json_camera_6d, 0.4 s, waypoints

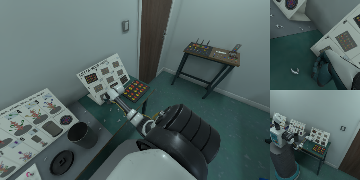R -223 117 797, 0 68 73, -94 -25 23, 0, tips 17 38 107, 19 52 109, 7 44 66, -9 40 59, -21 40 54. Base. Head -48 47. Camera 664, 0 -68 -74
{"arm": {"position": [-0.223, 0.117, 0.797], "rotation": [-0.337, 0.690, -0.640, -0.941, -0.249, 0.227], "gripper": 0.000, "thumb": [0.017, 0.038, 0.107], "index": [0.019, 0.052, 0.109], "middle": [0.007, 0.044, 0.066], "ring": [-0.009, 0.040, 0.059], "little": [-0.021, 0.040, 0.054]}, "base": [0.000, 0.000, 0.000], "head": [-0.846, 0.819]}

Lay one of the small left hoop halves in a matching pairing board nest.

{"arm": {"position": [-0.223, 0.106, 0.785], "rotation": [-0.335, 0.692, -0.640, -0.942, -0.249, 0.224], "gripper": 0.000, "thumb": [0.018, 0.042, 0.105], "index": [0.020, 0.048, 0.106], "middle": [0.007, 0.045, 0.066], "ring": [-0.010, 0.041, 0.058], "little": [-0.021, 0.040, 0.054]}, "base": [0.000, 0.000, 0.000], "head": [-0.845, 0.819]}
